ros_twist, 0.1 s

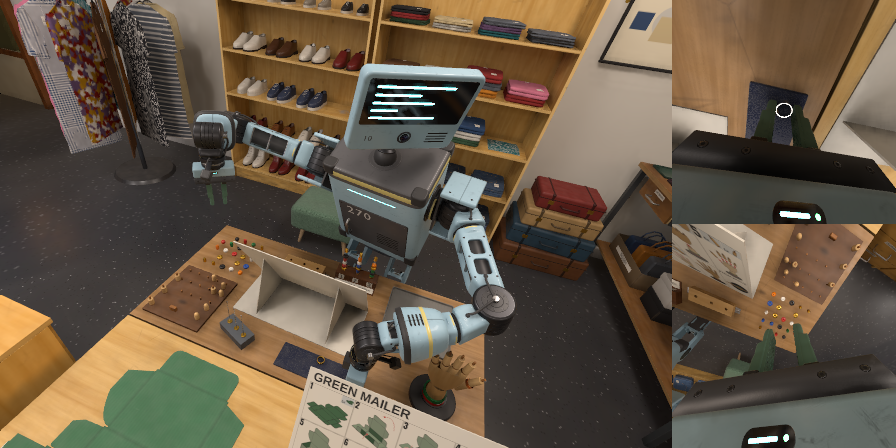R 430 -389 1119, 0 0 -100, 76 -65 0, 26. L 535 195 806, 1 -1 -100, 98 19 0, 22. Base. Camera 998 307 1703, -71 -36 -60, -51 85 10

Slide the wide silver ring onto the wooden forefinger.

right_twist: {linear: {x: 0.000, y: 0.000, z: 0.000}, angular: {x: 0.00, y: 0.00, z: 0.00}}
right_gripper: {position: 0.026}
left_twist: {linear: {x: -0.028, y: 0.069, z: 0.182}, angular: {x: -0.12, y: 0.00, z: -0.01}}
left_gripper: {position: 0.000}
cmd_vel: {linear: {x: 0.000, y: 0.000}, angular: {z: 0.00}}
